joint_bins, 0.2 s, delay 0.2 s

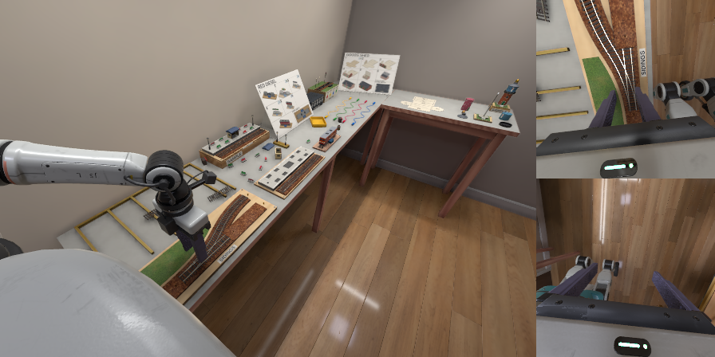R joints -9 135 34 111 138 -90 39, 345 -274 376, 0 0 -100, 0 -100 0, 128. L joints 73 96 -94 131 -102 74 38, 281 397 55, 0 0 -100, 3 -100 0, 44. Torso joints 323. Base. Head 37 39. Camera 138 52 555, 62 47 -63, 60 -80 0

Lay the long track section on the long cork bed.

128 128 128 128 128 128 128 255 132 133 128 99 139 127 92 88 128 128 128 128 128 128
